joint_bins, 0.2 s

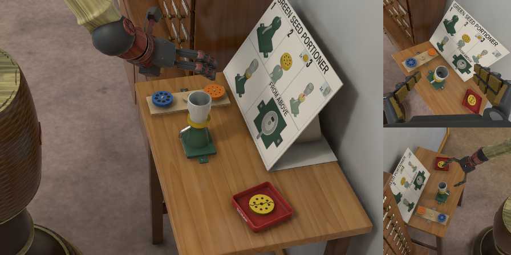R joints 25 -17 65 98 85 38 22, 562 -62 268, 62 38 -69, 74 -59 34, 132. Torso joints 254. Camera 325 -1139 1122, 17 71 -68, 98 -20 3

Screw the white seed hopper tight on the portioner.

done
